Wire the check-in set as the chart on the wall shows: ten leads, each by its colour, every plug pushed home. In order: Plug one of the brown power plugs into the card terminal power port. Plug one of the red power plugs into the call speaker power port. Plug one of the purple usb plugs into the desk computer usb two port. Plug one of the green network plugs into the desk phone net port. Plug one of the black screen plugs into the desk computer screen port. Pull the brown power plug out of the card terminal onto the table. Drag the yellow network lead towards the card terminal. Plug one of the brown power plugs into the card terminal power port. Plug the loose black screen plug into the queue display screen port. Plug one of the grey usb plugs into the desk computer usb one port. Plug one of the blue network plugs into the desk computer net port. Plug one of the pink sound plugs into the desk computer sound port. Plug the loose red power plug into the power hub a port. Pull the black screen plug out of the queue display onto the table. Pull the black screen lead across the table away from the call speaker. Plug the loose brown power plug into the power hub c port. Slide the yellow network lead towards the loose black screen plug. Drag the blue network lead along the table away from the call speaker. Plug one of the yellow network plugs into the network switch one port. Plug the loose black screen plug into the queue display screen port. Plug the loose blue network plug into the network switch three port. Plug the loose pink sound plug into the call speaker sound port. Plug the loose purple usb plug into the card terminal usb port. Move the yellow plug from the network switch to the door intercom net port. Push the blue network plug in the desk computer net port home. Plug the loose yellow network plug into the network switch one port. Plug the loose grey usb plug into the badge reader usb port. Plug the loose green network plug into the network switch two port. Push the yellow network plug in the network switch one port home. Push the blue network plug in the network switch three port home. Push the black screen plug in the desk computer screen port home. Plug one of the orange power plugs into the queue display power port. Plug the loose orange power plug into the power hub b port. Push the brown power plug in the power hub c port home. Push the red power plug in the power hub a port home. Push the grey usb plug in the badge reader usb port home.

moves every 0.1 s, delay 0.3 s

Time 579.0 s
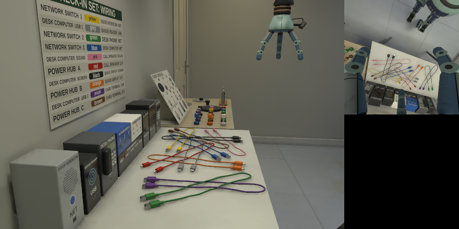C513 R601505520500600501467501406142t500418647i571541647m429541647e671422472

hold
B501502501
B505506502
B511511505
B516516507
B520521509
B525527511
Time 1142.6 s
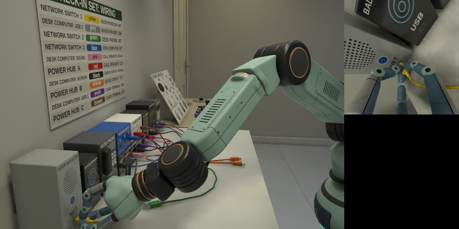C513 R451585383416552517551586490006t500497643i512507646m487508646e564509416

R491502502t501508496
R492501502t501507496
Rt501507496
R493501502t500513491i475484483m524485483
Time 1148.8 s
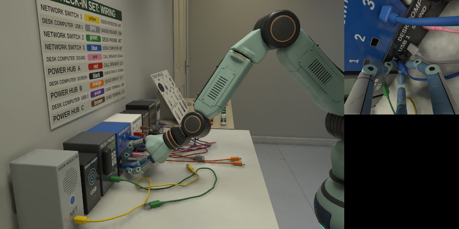C513 R464586455417553515552585490027t500479647i519511646m481510646e573487453

Rt500505500i499500500m505497500
Rt500506500m505497500
Rt500501499i497499499m503499499
Rt500510495i485491492m514493492
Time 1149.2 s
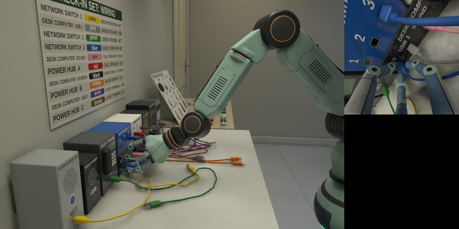C513 R464586455417553515552585490015t500487647i515509647m486508647e573487453

Rt500518488i474485482m524486482
Rt500524484i468482475m531483474
Rt500522485
Rt500521486i469484477m530485476
Rt500520487
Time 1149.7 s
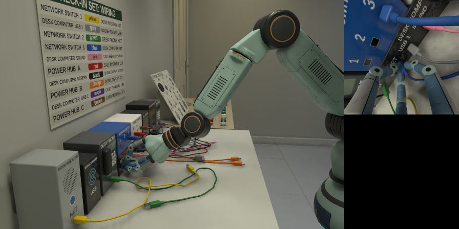C513 R464586455417553515552585490008t500492645i513506646m489505646e573487453

Ri469485477
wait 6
R501500499
Ri468486477m531486476
hold
hold
R500499500t500524484i464484471m535483470
R499499500t500524483i463483469m536483468
R498499500t500522485i465484472m535484471
R497500500t500516491i471487480m529487479
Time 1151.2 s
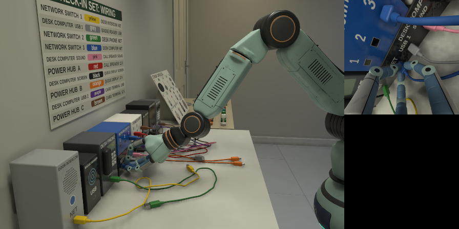C513 R464586455417553515552585490008t500492645i513506646m489505646e573487452

R497501500t500516490i469487478m530486477
R496501501t500519488i466485474m533484473
R495501502t500522485i464483470m536483468
R494500502t500523484i463482468m537482466
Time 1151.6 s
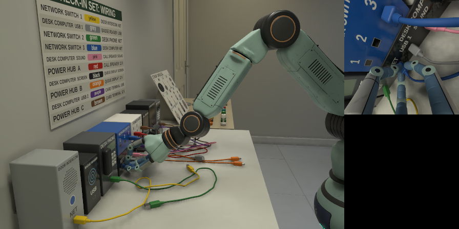C513 R464585455417553515552585490007t500493644i513507646m489506646e572487452

R494500501t500522484
R495500501t500520486i462483468
R494501500
R493502500
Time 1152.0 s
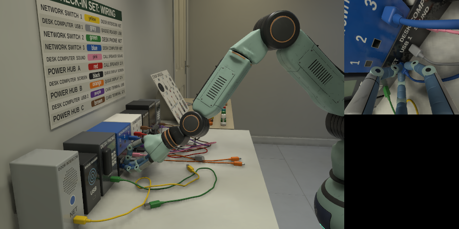C513 R463585456417553515552585490005t500496643i513507646m489506646e572487453

R493502501t500518487m538483466
hold
R493502502t500517488m537484467
R493502503
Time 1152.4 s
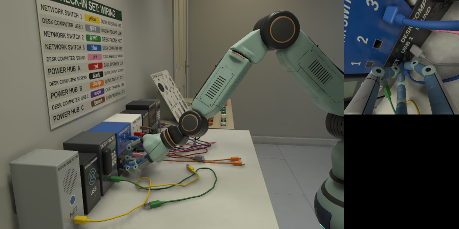C513 R462585455417553515553585490004t500497642i513507646m489506646e572487453

R493502502t500515490i462484468
R494501501
R497502501
R500502500
R500502500i461484466m538485466
Rt500515491i460484465m539484465
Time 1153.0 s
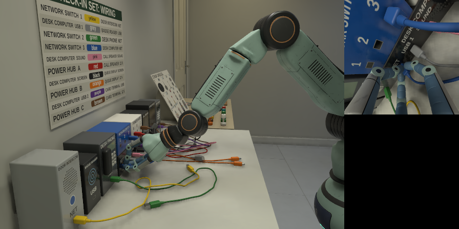C513 R462585456417553515553584490004t500497642i513507646m489505646e572487453

hold
Rt500514491i461484466m539485466
Rt500511493i468488476m532488476
Rt500504498i488496494m512496494
Rt500499500i501500500m499500500
Rt500497500i502502500m498501500
Rt500495500i504502500m497502500
Rt500484502i508506500m492506500
R500501500t500481502i508506500m491507500
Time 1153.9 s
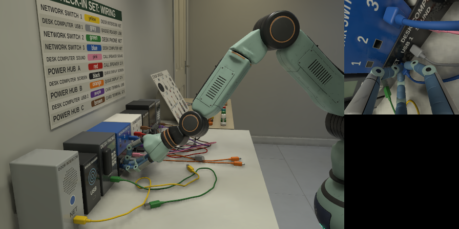C513 R463585455417553515552585490008t500495644i515507646m487506646e572487453

Rt500488502i503503500m496504500
Rt500489503i499500500
Rt500490504
R500499500t500489505
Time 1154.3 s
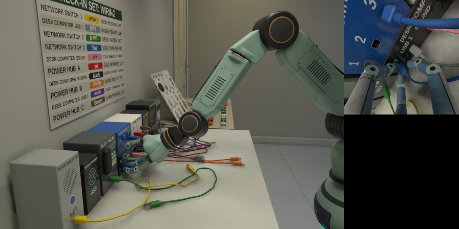C513 R463586455417553515553585490028t500483643i522512646m480511646e572487453

R502499500t500488505
R503498500t500488505
R506496499
R509493499t500491503
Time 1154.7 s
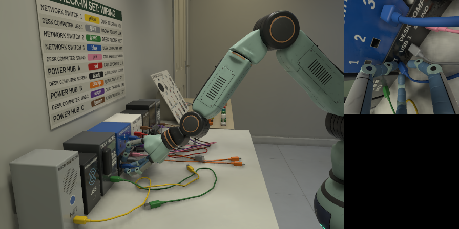C513 R464586455417553515553585490029t500480645i520512646m480512646e573487452

R512490498t500495501
R513488498t500503499
R508491498t500507498
Rt500507498
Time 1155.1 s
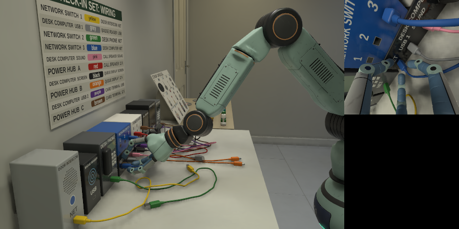C513 R467584455417553515552585490036t500469649i520512646m480512646e576484452

hold
hold
R506493499500501500500t500503500i498499501m502499501
R512486498500503500500t500504499i497498499m504498499
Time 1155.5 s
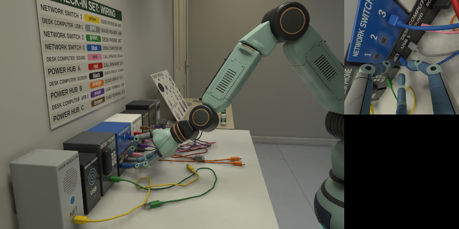C513 R470581454417553515552585490031t500476647i520512646m480512646e578482452

R516484496500506499500t500502500i498499500m502499500
R518487495500509499500t500505498i494497497m506497497
R523489494499513499500t500500501i500500501m500500501
R529490493499517499500t500499500
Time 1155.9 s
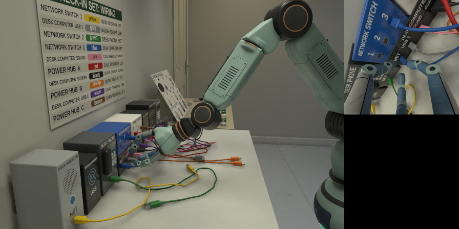C513 R473577454417553518552585489026t500479646i518511646m482510646e583478452

R536492491500521499500t500498501
R541494489500525498500
R545498489499528498500
R547500489499530498500
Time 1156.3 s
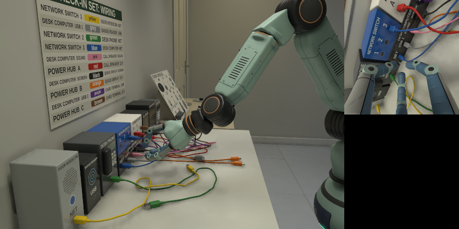C513 R485572451423554534549584476024t500480646i517510646m483510647e590474448

R543503491500529498500
R536507493500526497500
R527511497500522498500
R520514501500519499500
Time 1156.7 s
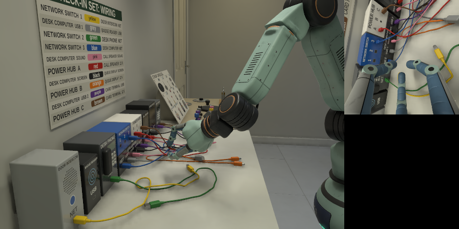C513 R507572447448557563535582455025t500479647i518510647m483510647e591474441

R510516505500513499500
R504517508499508499500
R501511506
R500503502500501500500
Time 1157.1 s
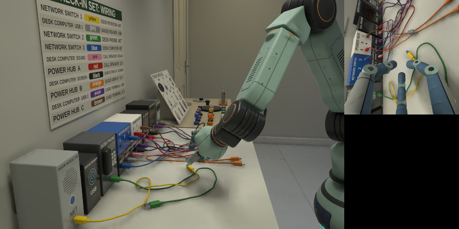C513 R517577447467558574523581446025t500479647i518510647m483510647e586478437

hold
hold
R497507505
R495515511
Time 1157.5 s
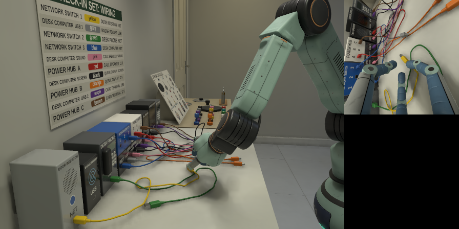C513 R517580449470559575522581445025t500479647i518510647m483510647e584480436

R494517513
R494514512
R496511511
R496509509500499500500
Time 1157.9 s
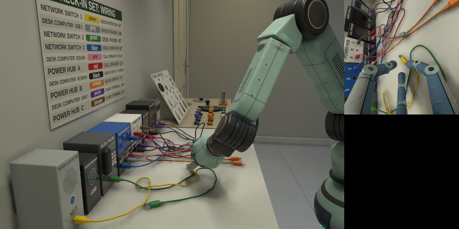C513 R516584452470559575522581445025t500479647i518510647m483510647e581482436

R497506506
R499503504t500506500i495497500m505497500
R500503502
R499504501t500506499i496499500m505497499
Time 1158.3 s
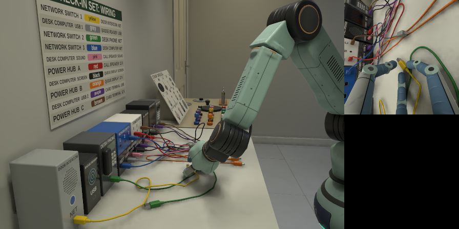C513 R514589456470559575522581445025t500479647i518510647m483510647e578484437

R499504500t500506499i495499500m505497499
R500504500t500505500i497501501m501500500
R500505500i500503501
R500505500t500504500i500504500
